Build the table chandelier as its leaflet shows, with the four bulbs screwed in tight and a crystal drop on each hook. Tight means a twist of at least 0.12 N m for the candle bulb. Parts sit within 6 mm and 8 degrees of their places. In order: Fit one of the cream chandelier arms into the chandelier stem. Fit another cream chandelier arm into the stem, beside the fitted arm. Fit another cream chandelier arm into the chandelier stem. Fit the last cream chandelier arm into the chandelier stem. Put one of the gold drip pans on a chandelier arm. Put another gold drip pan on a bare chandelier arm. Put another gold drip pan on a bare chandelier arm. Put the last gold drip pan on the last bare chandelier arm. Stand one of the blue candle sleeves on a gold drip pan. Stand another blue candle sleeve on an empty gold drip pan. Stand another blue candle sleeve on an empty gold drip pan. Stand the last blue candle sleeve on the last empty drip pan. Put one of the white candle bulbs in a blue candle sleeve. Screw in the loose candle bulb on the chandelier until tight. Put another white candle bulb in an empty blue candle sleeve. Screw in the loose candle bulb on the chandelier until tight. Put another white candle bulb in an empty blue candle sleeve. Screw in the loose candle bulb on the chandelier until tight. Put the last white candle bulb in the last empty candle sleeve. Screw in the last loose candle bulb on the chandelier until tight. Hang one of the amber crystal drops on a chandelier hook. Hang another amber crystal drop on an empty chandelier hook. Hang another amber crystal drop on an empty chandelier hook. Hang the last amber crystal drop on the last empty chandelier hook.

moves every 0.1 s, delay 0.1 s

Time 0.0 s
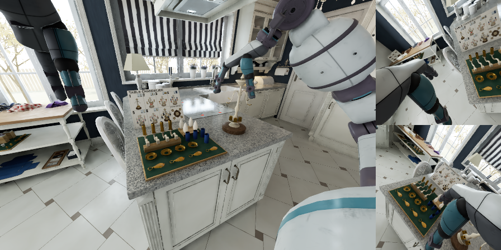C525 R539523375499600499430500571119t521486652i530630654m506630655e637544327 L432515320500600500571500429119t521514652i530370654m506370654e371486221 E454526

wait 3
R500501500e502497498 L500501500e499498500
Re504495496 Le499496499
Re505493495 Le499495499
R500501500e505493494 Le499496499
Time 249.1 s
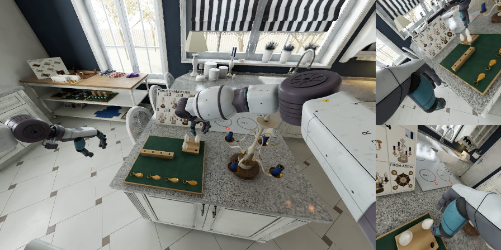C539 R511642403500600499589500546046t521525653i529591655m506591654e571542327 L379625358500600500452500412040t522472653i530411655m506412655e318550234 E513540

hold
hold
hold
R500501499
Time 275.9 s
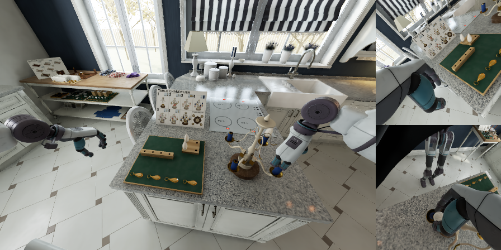C539 R600618329542591505410542487026t521534653i530580654m505582654e657558239 L379624357500600500452500412040t522472653i530411655m506412655e318549234 E513540

R500499504502560500500
R501500504502560500500e503496486
R502500504502559500500e503494486
R503500504501558499500t504524493m501493498e503495488
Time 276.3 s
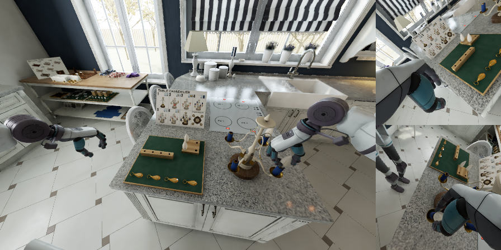C539 R599618330532591473430542557026t520534653i530580654m505582654e658558235 L379625358500600500452500412040t522472653i530411655m506412655e318550234 E513540

R504501503501557499500e503497488
R505500502501557499500
R506499502501557499500t504522493i499485495
R506500501500557499500t504521494i499485496
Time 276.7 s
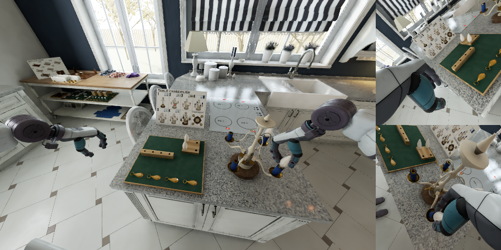C539 R599619331507591458483542589026t521534653i530580654m506582654e659557231 L379625358500600500452500412040t522472653i530411655m506412655e318550234 E513540

R506500500500557499500i499486496
R506500499500557499500e501498497
R506499498500557499500e500498500
R505499498500557499500e500499503
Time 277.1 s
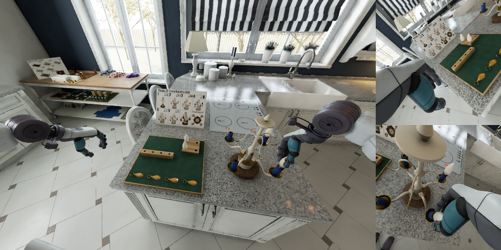C539 R599619331474590466551543575026t521534653i530580654m506582654e659557229 L379625358500600500452500412040t522472653i530411655m506412655e318550234 E513540

R505500497499557499500e499502505
R505500496499556499500e498503508
R503499496499556499500e497503510
R502500495499556499500e497504512
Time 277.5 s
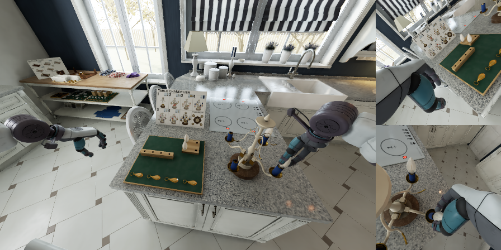C539 R600619331458590494589543515026t522534653i530580654m506582654e658558230 L379625358500600500452500412040t522472653i530411655m506412655e318550234 E513540

R501500496499555500500e497505512
R501500496499545500500
R501499498499533500500
R500500498499525500500t503519495i499486496m500494498
